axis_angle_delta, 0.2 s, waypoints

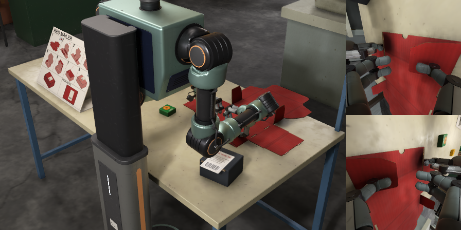R 401 -50 52, 0 69 -72, -1 72 69, 44, tips 0 -31 129, 12 30 130, -12 30 130. L 401 41 52, 0 -69 -72, -1 72 -69, 44, tips 0 32 129, 12 -30 130, -12 -30 131. Base. Camera -774 -1050 1048, 56 64 -52, 75 -66 -3

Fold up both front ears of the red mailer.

right position: 0.3 -2.6 1.9; rotation: -1.00 -0.03 -0.04 6.7; gripper: 4.5; thumb: 0.0 0.0 0.0; index: 0.0 0.0 0.0; middle: 0.0 0.0 0.0
left position: 0.2 2.7 1.9; rotation: 1.00 0.00 0.00 6.4; gripper: 4.5; thumb: 0.0 0.1 0.0; index: 0.0 0.0 0.0; middle: 0.0 0.0 0.0
base: 0.0 0.0 0.0
